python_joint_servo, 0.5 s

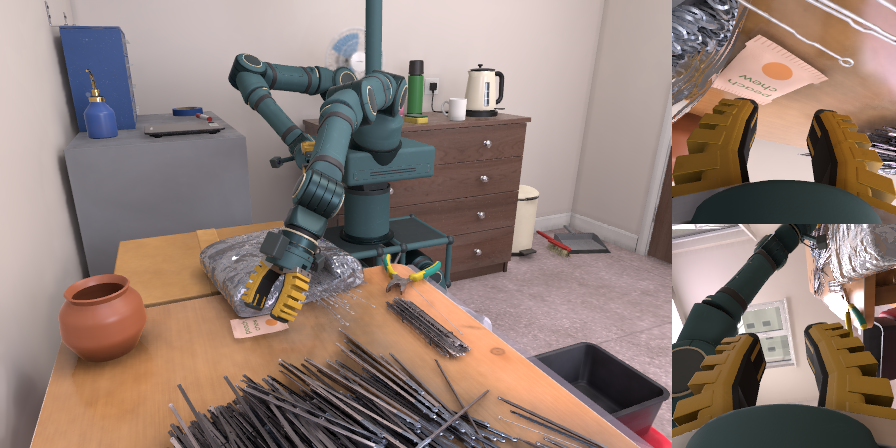R joints -16 83 36 109 -34 -51 49, 352 383 864, 21 98 0, 0 0 -100, 33. L joints 48 69 -28 32 50 33 127, 566 798 740, 55 32 -77, -50 86 -1, 39. Torso joints 9. Camera 695 1439 1104, -34 -88 -33, -93 36 -2
right.servo_j([-0.286, 1.450, 0.633, 1.897, -0.588, -0.896, 0.851])
right.gripper.move(0.033)
left.servo_j([0.829, 1.210, -0.487, 0.560, 0.879, 0.584, 2.223])
left.gripper.move(0.039)
torso.move(0.009)

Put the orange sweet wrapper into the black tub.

right.servo_j([-0.287, 1.451, 0.632, 1.894, -0.588, -0.893, 0.853])
right.gripper.move(0.031)
left.servo_j([0.841, 1.306, -0.555, 0.435, 0.843, 0.605, 2.372])
left.gripper.move(0.038)
